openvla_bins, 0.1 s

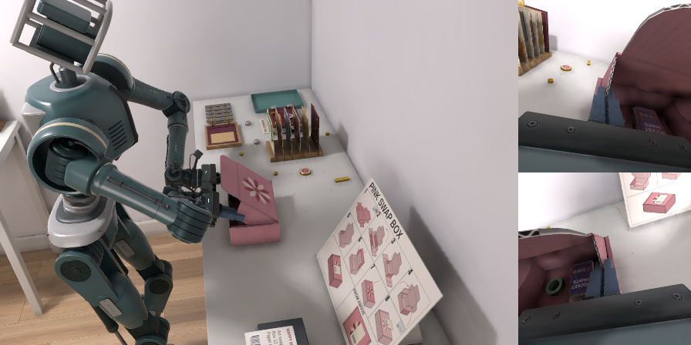R -57 130 1456, 92 28 27, 7 58 -81, 2. L -70 20 1623, 99 1 12, 10 52 -85, 2. Base. Camera 1027, -6 -83 -56

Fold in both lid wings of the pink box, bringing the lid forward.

128 129 128 128 128 126 2 128 128 128 128 129 127 1 128 128 128
